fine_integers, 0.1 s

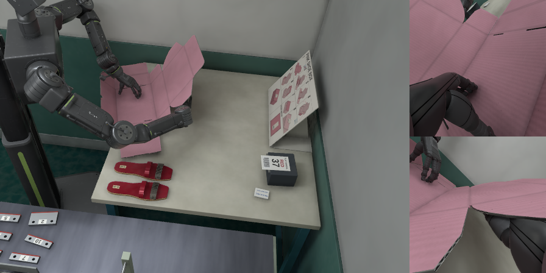R 593 -54 855, 11 39 -91, 23 88 41, 24, tips 45 87 63, 22 120 81, 4 126 89, -15 122 82, -34 103 71. L 385 173 817, 2 -1 -100, -85 52 -2, 81, tips 12 11 103, 17 -88 105, 3 -90 104, -11 -90 102, -24 -88 86. Base. Camera 248 -1333 2045, 24 66 -71, 95 -29 6
59296,-5360,85483,3815,29878,6333,2363,4527,8693,6338,2250,12021,8134,402,12610,8924,-1504,12175,8177,-3382,10310,7145,38546,17264,81725,-15315,27257,-307,8060,1220,1054,10306,1737,-8786,10464,288,-9024,10409,-1055,-9011,10210,-2362,-8789,8573,0,0,0

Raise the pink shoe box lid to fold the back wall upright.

55411,-5522,90486,2324,30690,5044,2293,4591,8746,6243,2316,12060,8098,402,12874,8563,-1479,12152,8183,-3405,10323,7114,38349,17279,81003,-15379,27481,87,8060,1242,1020,10356,1739,-8923,10397,540,-8790,10652,-1057,-9014,10208,-2363,-8786,8575,4,-6,-3
